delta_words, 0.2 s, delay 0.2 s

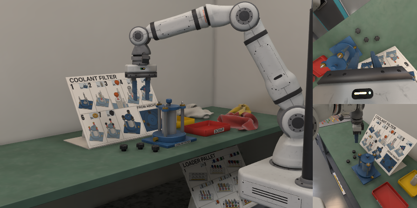R -58 204 1453, 0 100 -1, -95 0 -31, 35. Camera 401, 0 16 99, 100 1 0

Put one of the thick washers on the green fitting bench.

R right 82 down 2 away 42 cw 32
